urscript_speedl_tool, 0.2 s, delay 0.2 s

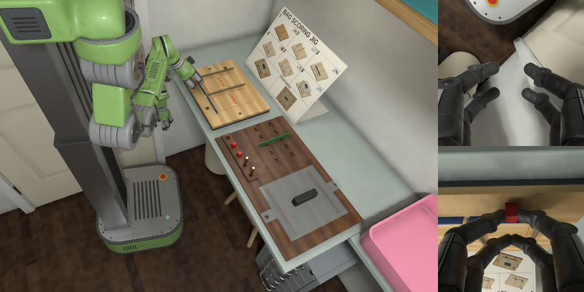R -19 882 960, 50 83 25, -45 0 89, 8, tips 19 -11 145, 18 12 146, -18 5 145, -18 -5 146. L -199 1217 991, -4 99 13, -93 -9 36, 29, tips 18 23 147, 18 -22 147, -18 -22 147, -18 23 147. Base. Camera 1817, 7 81 58, 100 -8 0

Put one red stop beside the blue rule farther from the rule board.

speedl(in_tool([-0.001, 0.002, 0.003, 0.00, 0.00, 0.00]), a=5) # right
rq_move(238) # right
set_thumb([0.000, -0.064, 0.026]) # right
set_index([0.000, 0.088, 0.038]) # right
set_middle([0.000, 0.084, 0.043]) # right
set_ring([0.000, -0.089, 0.046]) # right
speedl(in_tool([0.000, 0.000, 0.000, 0.00, 0.00, 0.00]), a=5) # left
rq_move(196) # left
set_thumb([0.000, 0.000, 0.000]) # left
set_index([0.000, 0.000, 0.000]) # left
set_middle([0.000, 0.000, 0.000]) # left
set_ring([0.000, 0.000, 0.000]) # left
set_base([0.000, 0.000, 0.00])
